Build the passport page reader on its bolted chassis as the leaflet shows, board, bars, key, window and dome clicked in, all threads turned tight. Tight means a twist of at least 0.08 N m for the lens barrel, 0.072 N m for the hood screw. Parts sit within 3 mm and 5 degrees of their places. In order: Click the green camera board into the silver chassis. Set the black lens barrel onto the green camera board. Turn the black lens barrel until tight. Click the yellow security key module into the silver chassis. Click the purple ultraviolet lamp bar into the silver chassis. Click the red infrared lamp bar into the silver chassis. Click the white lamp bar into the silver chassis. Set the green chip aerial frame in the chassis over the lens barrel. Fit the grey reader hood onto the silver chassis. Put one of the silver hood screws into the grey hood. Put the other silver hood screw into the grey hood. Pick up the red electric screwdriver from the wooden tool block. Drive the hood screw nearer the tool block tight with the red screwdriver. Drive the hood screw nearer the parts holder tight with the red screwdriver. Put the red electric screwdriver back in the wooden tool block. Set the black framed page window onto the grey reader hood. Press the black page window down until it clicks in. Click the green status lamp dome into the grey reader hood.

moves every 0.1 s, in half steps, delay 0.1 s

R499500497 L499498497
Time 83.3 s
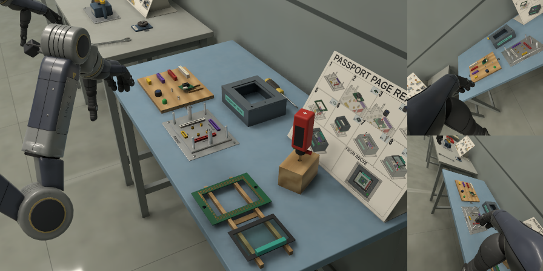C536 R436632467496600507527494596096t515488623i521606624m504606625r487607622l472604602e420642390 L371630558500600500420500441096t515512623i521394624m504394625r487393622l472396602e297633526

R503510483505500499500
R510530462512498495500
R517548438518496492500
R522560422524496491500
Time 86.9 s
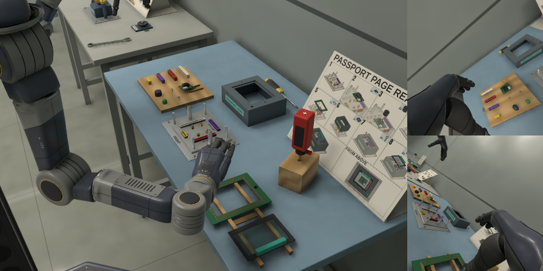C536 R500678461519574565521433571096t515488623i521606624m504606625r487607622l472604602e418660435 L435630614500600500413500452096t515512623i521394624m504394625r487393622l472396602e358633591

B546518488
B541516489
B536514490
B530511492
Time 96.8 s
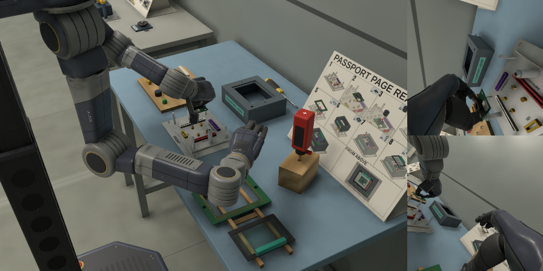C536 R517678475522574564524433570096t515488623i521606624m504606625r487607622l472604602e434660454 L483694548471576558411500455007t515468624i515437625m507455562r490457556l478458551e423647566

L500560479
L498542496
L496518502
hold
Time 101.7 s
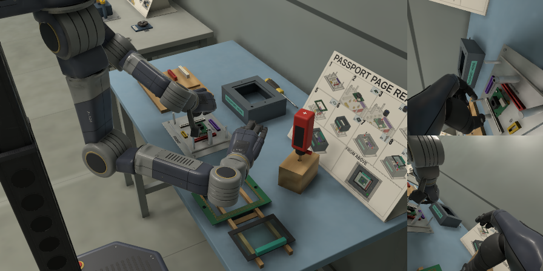C536 R517678475522574564524433570096t515488623i521606624m504606625r487607622l472604602e434660454 L483697546471576559410500456018t515476624i515430625m507456574r491460565l479461559e423647564

Lt500501500i500499500
Lt500507501i501491502m499499507
Lt500520502i503478502m498488532
Lt500529500i503472499m498462547
Lt501527497i505478497m499448539
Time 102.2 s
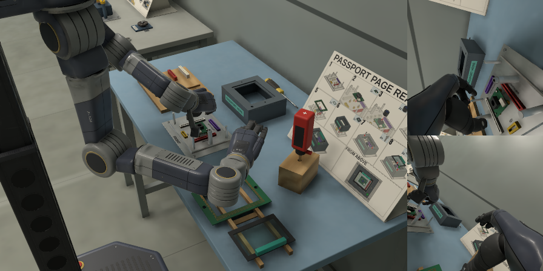C536 R517678475522574564524433570096t515488623i521606624m504606625r487607622l472604602e434660454 L483697546471576559410500456055t514496626i518408627m505444608r491460565l479461559e423647564

Li506486497m502452517
Lm502473503
Lt500503499m501488499
hold
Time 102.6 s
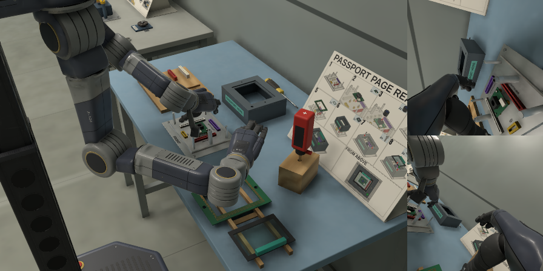C536 R517678475522574564524433570096t515488623i521606624m504606625r487607622l472604602e434660454 L483697546471576559410500456096t515512623i523394624m506395626r491460565l479461559e423647564

hold
hold
L501496503
L504492509498498496500e506494510
L507486516493494492500e506492517
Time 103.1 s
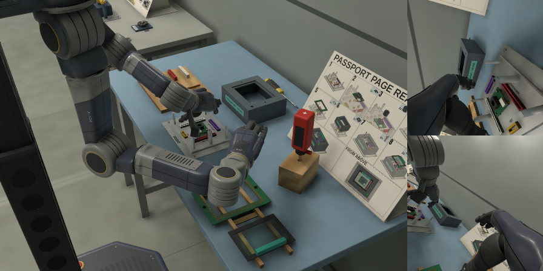C536 R517678475522574564524433570096t515488623i521606624m504606625r487607622l472604602e434660454 L484696546472576559410501456096t515512623i524394624m506394625r491460565l479461559e424647564

L512482523491490488500e505492524
L515476530487486486500e508490530
L517470538487482483500e507486539
L515466546486480480500e503482546
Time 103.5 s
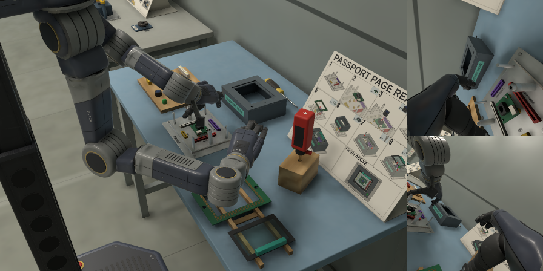C536 R517678475522574564524433570096t515488623i521606624m504606625r487607622l472604602e434660454 L487692551475583550415505448096t515512623i524394624m506394625r491460565l479461559e425645571

L512462555484480479500e498480555
L508460562485478478500e494480561
L502460568484476477500e490478566
L494460575484474477500e482474571
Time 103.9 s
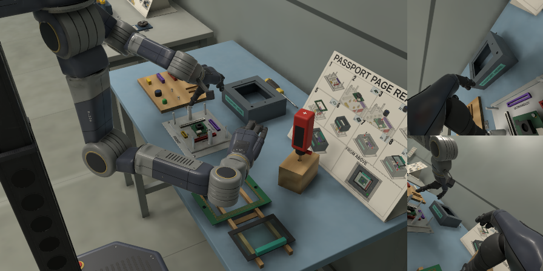C536 R517678475522574564524433570096t515488623i521606624m504606625r487607622l472604602e434660454 L490685563482591537426512434096t515512623i524394624m506394625r491460565l479461559e423640584

L484462579485474478500e476472574
L473464579486472480500e467470573
L461468579485472482500e456470572
L450472578487472483500e448468569
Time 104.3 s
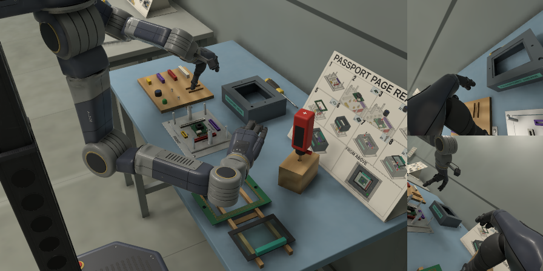C536 R517678475522574564524433570096t515488623i521606624m504606625r487607622l472604602e434660454 L487677579492597523443514419096t515512623i524394624m506394625r491460565l479461559e415634600

L439478573489472487500e444468565
L431482567490472490500e438468559
L426486559489474491500e433468551
L423490550490474494500e431470543
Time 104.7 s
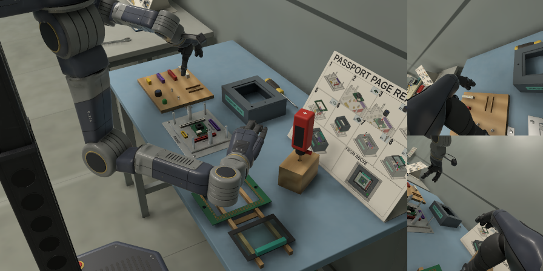C536 R517678475522574564524433570096t515488623i521606624m504606625r487607622l472604602e434660454 L474673594498599513462512408096t515512623i524394624m506394625r491460566l479461559e401627613

L420494542490474497500e433472535
L423496534490476497500e435474529
L427498527492478498500e440476523
L433498519493482500500e447478516
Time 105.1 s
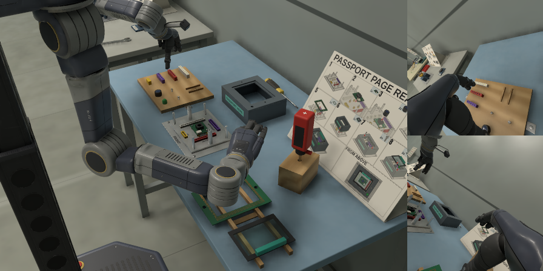C536 R516678475522574564524433570096t515488623i521606624m504606625r487607622l472604602e434660454 L457672603501600505480505402096t515512623i524394624m506394625r491460566l479461559e386622620

L442498513493484500500e455482511
L452498507495486501500e465486508
L463500504497490501500e475490504
L477500503497494501500e485492503
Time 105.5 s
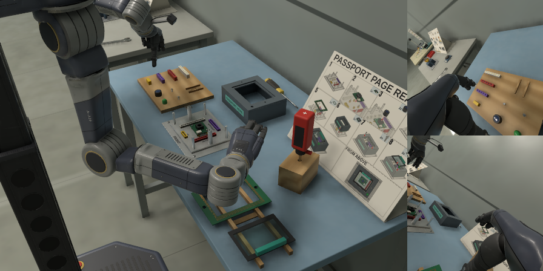C536 R516678475522574564524433570096t515488623i521606624m504606625r487607622l472604602e434660454 L445671605501600501492501400096t515512623i524394624m506394625r491460565l479461559e377618621

L488500500
hold
L498498499
hold
hold
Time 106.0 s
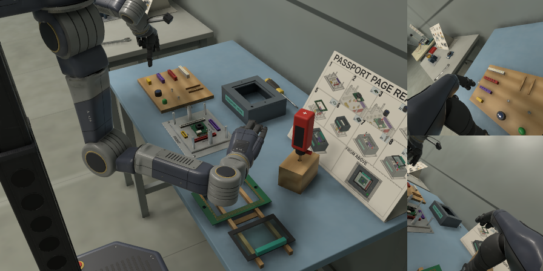C536 R517678475522574564524433570096t515488623i521606624m504606625r487607622l472604602e434660454 L443672605500600500493500400096t515512623i524394624m506394625r491460566l479461559e376618622

hold
hold
L499500497
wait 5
L498530499t500494501i500505501m500503500
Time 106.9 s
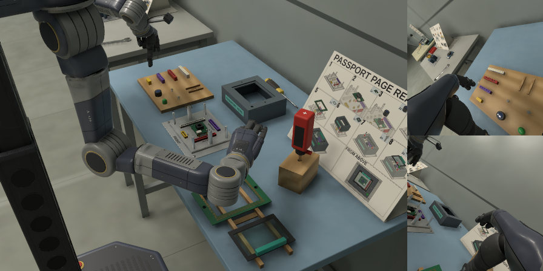C536 R517678475522574564524433570096t515488623i521606624m504606625r487607622l472604602e434660454 L443672605500600500493500400096t515512623i524394624m506394625r491460566l479461559e377618621

L498566499t500484501i500515501m500512500
L498592499t500483501i500515501m500513500e499526486
L498600499t500486500i500512500m500513500e505528484
L497588498t500486500i500512500m500512500e506526485
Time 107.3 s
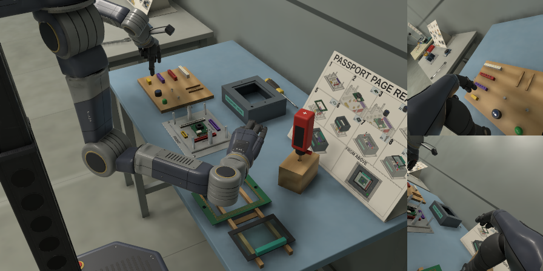C536 R516678475522574564524433570096t515488623i521606624m504606625r487607622l472604602e434660454 L443687605500600500494500400073t515496624i523409625m506406625r491460566l479461559e376623619

L497566498t500486500i500512500m500512500
L498534499t500493500i500511500m500512500
L498510499t500497500i500505500m500506500
Lt500498500i500503500m500505500
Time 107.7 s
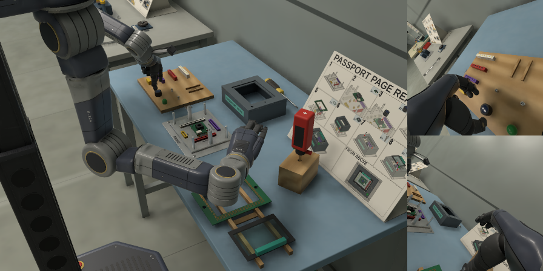C536 R517678475522574564524433570096t515488623i521606624m504606625r487607622l472604602e434660454 L443699605500600500494500400046t515483624i523424625m506421625r491460566l479461559e377626617

Lt499500500m500501500
Lt500493499i500505499m500504499r500500499l500500499
L498502499t500497500i500502500m500502500r499500500l501500500
L498518499t500500501i500499500l500500501
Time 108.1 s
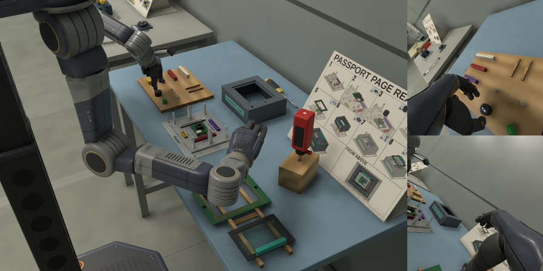C536 R517678475522574564524433570096t515488623i521606624m504606625r487607622l472604602e434660454 L443699605500600500493500400037t515478624i523428625m506425625r490460565l479461559e377627617

L498534499t500502501r500500501l500500501
L498540499i500499500
L500534500
L498520499
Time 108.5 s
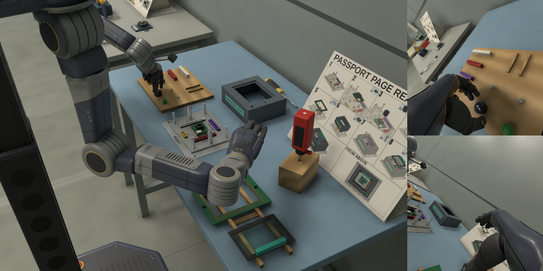C536 R517678475522574564524433570096t515488623i521606624m504606625r487607622l472604602e434660454 L443707605500600500493500400040t515480625i523426625m506425625r490460566l479461560e377630615

hold
hold
hold
Lt500494499i500505500m500504500
hold
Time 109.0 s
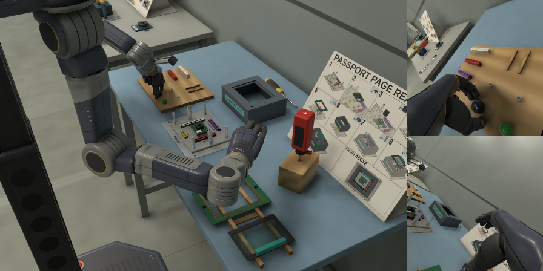C536 R516678475522574564524433570096t515488623i521606624m504606625r487607622l472604602e434660454 L443708605500600500493500400037t515479625i523427625m506426625r490460566l479461560e377630614

Lt500495500i500505500m501505500
Lt500497500i500505500m501504500
Lt500497500i500504500m500505500
Lt500496500i500505500m500505500
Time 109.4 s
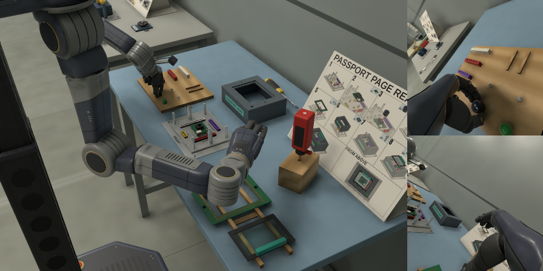C536 R517678475522574564524433570096t515488623i521606624m504606625r487607622l472604602e434660454 L443708605500600500493500400025t515473624i523434625m507433625r490460566l479461560e377630614

Li500505500m500505500
Lt500496500i500505500m500505500
Lt500499500i500501500m499500500
Lt501493498i500502499m500502499r500500499l500500499
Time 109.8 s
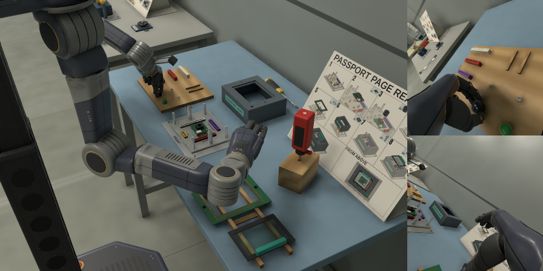C536 R517678475522574564524433570096t515488623i521606624m504606625r487607622l472604602e434660454 L443708605500600500494500400021t515473625i524437626m506436626r490460566l479461560e377630614

Lt501488497i499505498m500504498r500500497l500500497
Lt501485496i499507498m500506498l501500497
L498494499t501487496m500506497r500500497
L498484499t501486496i499508498m500507497r500500497l501499497e506492506
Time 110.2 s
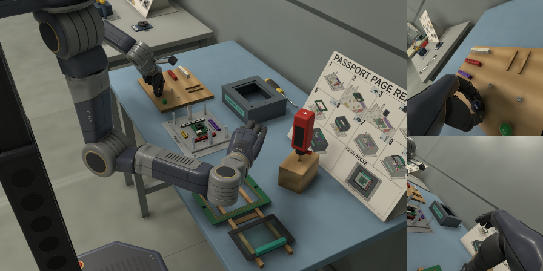C536 R517678475522574564524433570096t515488623i521606624m504606625r487607622l472604602e434660454 L443708605500600500493500400019t515470624i524437625m506436625r490460563l479461557e377630614

L499462497502498501500r500500497e506486510
L505432491r500500497l500500498e506484510
L515422474500494500500r500500497l500500498e521496503
L534432450500488500500e554520487
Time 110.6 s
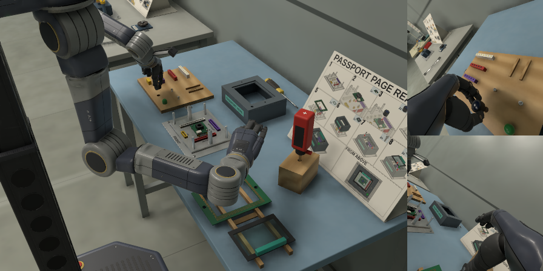C536 R516678476522574564524433570096t515488623i521606624m504606625r487607622l472604602e434660454 L445695603500600500496500400018t515470624i524437626m507437625r491460559l479460554e379627616

L548458426500482500500r500499498l500499498e583542465
L556482412500478500500e598550446
L560498408500478500500e601546434
L558506409500478500500r499499499l500499499e604530433
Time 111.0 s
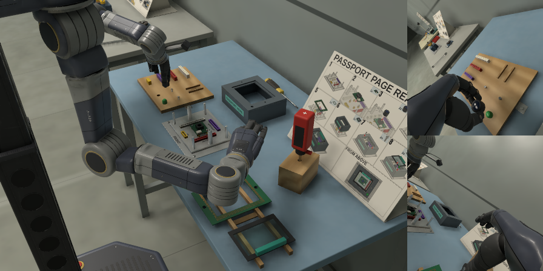C536 R517678475522574564524433570096t515488623i521606624m504606625r487607622l472604602e434660454 L457690586500600500511500401018t515470624i524437626m507437625r491459557l479459552e399637606

L555506409498476499500e618492448
L557504410498476499500e625466452
L559502410498478499500m499507498r500498499e616464440
L559502410498478499500e595476423
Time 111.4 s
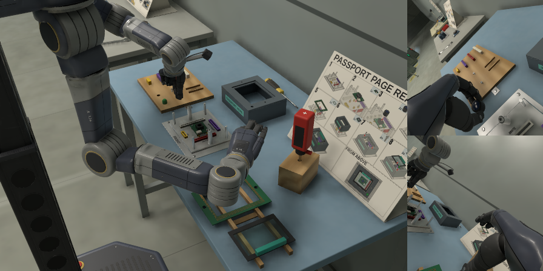C536 R517678475522574564524433570096t515488623i521606624m504606625r487607622l472604602e434660454 L470691566499600500529500404018t515470624i524437626m506437625r490458556l478458551e424633594

L559504410499478497500e577486411
L556510412499480497500e565488404
L541524429498484499500e546490416
L522540462498492499500
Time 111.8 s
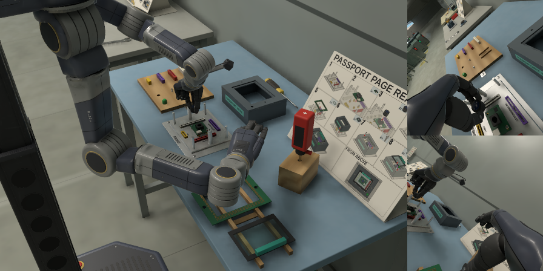C536 R517678475522574564524433570096t515488623i521606624m504606625r487607622l472604602e434660454 L482694548500600501543501410018t515470624i524437626m506437625r490457556l478458551e439630574

L507538488
L500520500498500499500
Lt502489497m500506498
Lt502491498i498506498m500505498
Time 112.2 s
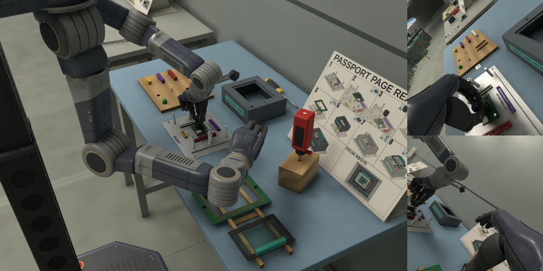C536 R517678475522574564524433570096t515488623i521606624m504606625r487607622l472604602e434660454 L483699546500600500544500410018t515470624i524437626m506437625r490457556l478458551e439631570

hold
L497498501m500504498
Lt501490497
L496498502
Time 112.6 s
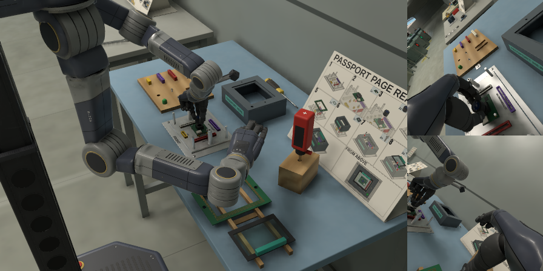C536 R517678475522574564524433570096t515488623i521606624m504606625r487607622l472604602e434660454 L483699546500600500544500410019t516471624i523437625m506437625r490457556l478458551e439631571

hold
Lt500489497
hold
Lt500488497
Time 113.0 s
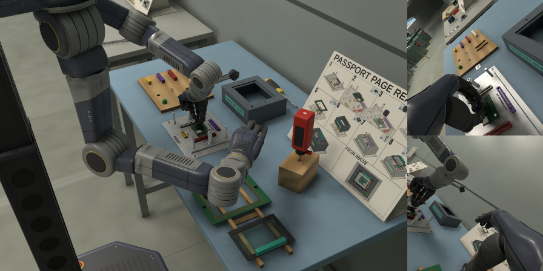C536 R517678475522574564524433570096t515488623i521606624m504606625r487607622l472604602e434660454 L483699546500600500544500410019t515471624i523437625m506437625r490457556l478458551e439631571

Li499507498m500505498
L498504503501500498500
L497508505502500497500t501487497
L496510502
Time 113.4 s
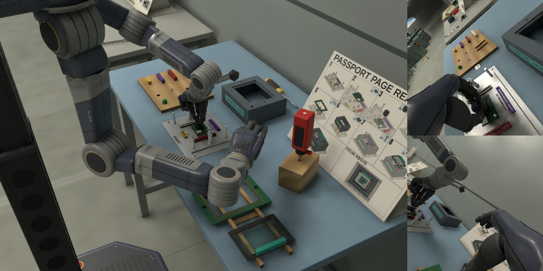C536 R517678475522574564524433570096t515488623i521606624m504606625r487607622l472604602e434660454 L483700547501600500544500410019t515471624i523437625m506437625r490457556l478458551e439631571

L497508501
L497508501
L497508501
L497510501
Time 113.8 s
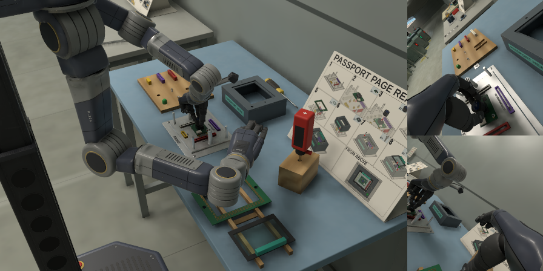C536 R517678475522574564524433570096t515488623i521606624m504606625r487607622l472604602e434660454 L483702547501600501544500410019t515471624i523437625m506437625r490457556l478458551e439632570

L497508501
L497498501t501486496i499508498m500506498
hold
hold
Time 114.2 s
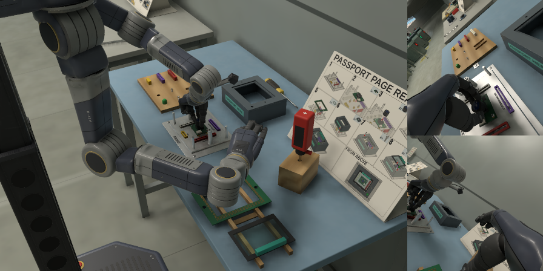C536 R517678475522574564524433570096t515488623i521606624m504606625r487607622l472604602e434660454 L483703547501600501544500410019t515471624i523437625m506437625r490457556l478458551e439632570

hold
hold
hold
L497500501499520502500
L499500502501544503500t502480494i499510497m500508497
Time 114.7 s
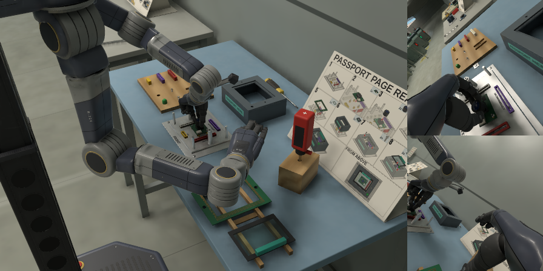C536 R517678475522574564524433570096t515488623i521606624m504606625r487607622l472604602e434660454 L483703547501600500539500408019t515471624i523437626m506437625r490457556l478458551e438632571

L499500502499568502500t502479493i498511496m500509496
L499500502500584500500e487492555
L499500502500592500500i498511496
L500500500500594500500e484476567
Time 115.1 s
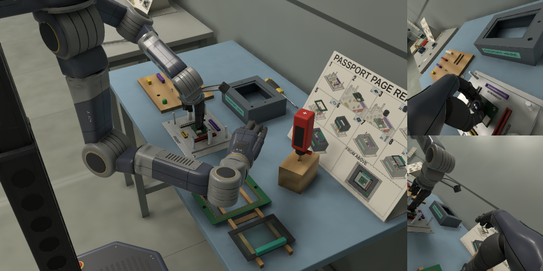C536 R516678475522574564524433570096t515488623i521606624m504606625r487607622l472604602e434660454 L483703547500600500481500402018t514470624i523438625m506437625r490457556l478458551e435631581

L500498500500594500500
L500498500500596500500e486458573
L500500500500596500500
L500500500500594500500e487440566
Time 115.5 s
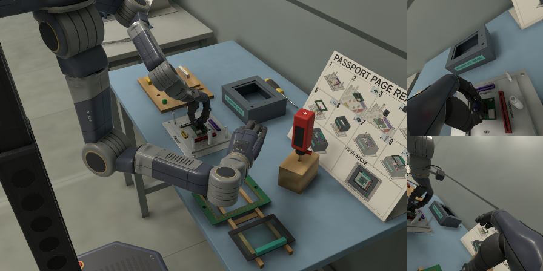C536 R517678475522574564524433570096t515488623i521606624m504606625r487607622l472604602e434660454 L483703547500600500420500439018t514471624i523438625m506437625r490457556l478458551e432622596

L500498500500594500500e491430559
L500500500498594499500e494426550
L498500499498594499500
L498498499500590500500e511424520
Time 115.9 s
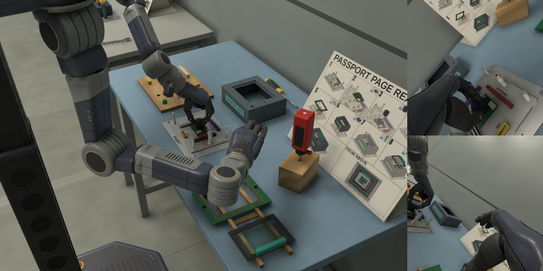C536 R517678475522574564524433570096t515488623i521606624m504606625r487607622l472604602e434659454 L483703547500600501400500506018t514470624i523438625m507437625r490457556l478458551e430607607

L498498499500574500500
L498498499497554501500
L499498497497528501500
hold
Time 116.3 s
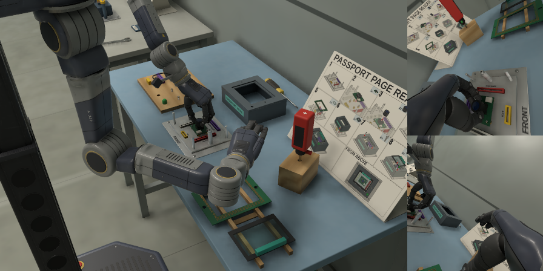C536 R517678475522574564524433570096t515488623i521606624m504606625r487607622l472604602e434660454 L483703547500600500411500546018t514470624i523438625m507437625r490457556l478458551e433597608

hold
L498498499500500500500
Lt503479493m499509497
Lt503484496i499508498m499507498
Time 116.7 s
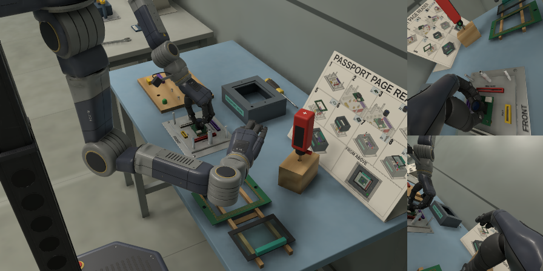C536 R517678475522574564524433570096t515488623i521606624m504606625r487607622l472604602e434660454 L483703547499600500412499547018t514470624i523438625m506437625r490457556l478458551e433596608

L498500499t501494499i500503499m500502499
Lt500501500i500499500m501499500
Lt500502500i500498500m501498500
Lt500503500i500497500m500497500
Lt500504500i500496500m500496500
